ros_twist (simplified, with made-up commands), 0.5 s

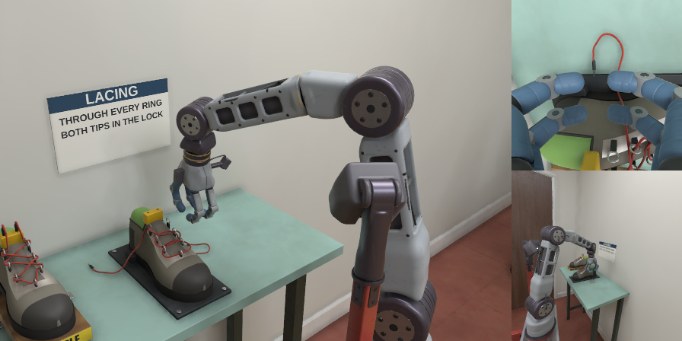R 758 240 107, 16 2 -99, -98 -8 -16, 20, tips 18 -18 130, 18 18 131, -18 18 131, -18 -18 131. Base. Camera -189 696 697, 76 -51 -41, -55 -84 2

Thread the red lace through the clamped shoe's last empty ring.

twist: {linear: {x: 0.035, y: -0.010, z: -0.142}, angular: {x: -0.02, y: 0.24, z: -0.04}}
gripper: {position: 0.020}
thumb: {thumb_x: 0.000, thumb_y: 0.000, thumb_z: 0.000}
index: {index_x: 0.000, index_y: 0.000, index_z: 0.000}
middle: {middle_x: 0.000, middle_y: 0.000, middle_z: 0.000}
ring: {ring_x: 0.000, ring_y: 0.000, ring_z: 0.000}
cmd_vel: {linear: {x: 0.000, y: 0.000}, angular: {z: 0.000}}
